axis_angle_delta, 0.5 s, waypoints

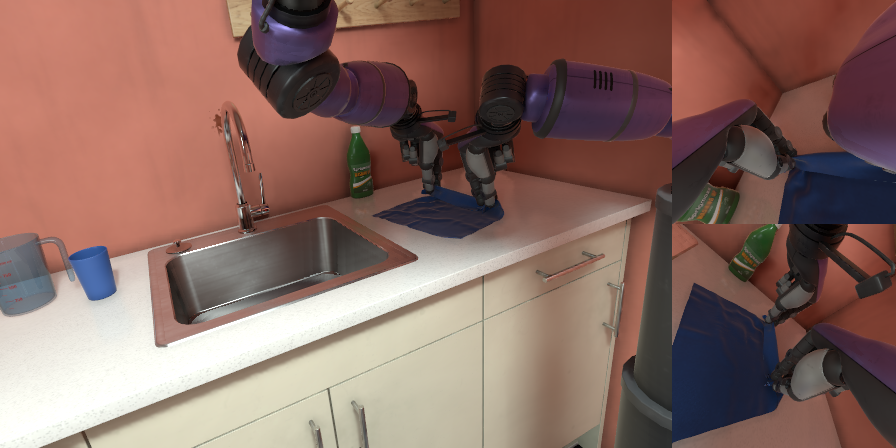R 587 -212 953, 4 -27 -96, 90 -40 15, 0, tips 27 70 219, 42 88 220, 11 89 220, -17 75 98, -39 73 89. L 799 -196 953, 9 -11 -99, -61 78 -14, 0, tips 25 -66 219, 42 -85 219, 11 -84 218, -18 -75 98, -39 -73 89. Camera -194 548 1306, 87 -36 -35, -42 -90 -12

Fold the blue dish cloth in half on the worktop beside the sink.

right position: 0.0 0.0 0.0; thumb: 0.1 2.6 -0.9; index: -0.4 -1.1 -0.4; middle: -0.1 -1.1 -0.6; ring: 0.0 0.0 0.0; little: 0.1 0.0 0.0
left position: 0.0 0.0 0.0; rotation: -0.02 0.17 -0.98 0.5; thumb: 0.3 -2.7 -0.9; index: -0.3 0.9 -0.4; middle: -0.1 0.8 -0.4; ring: 0.0 0.0 0.0; little: 0.1 0.1 0.1
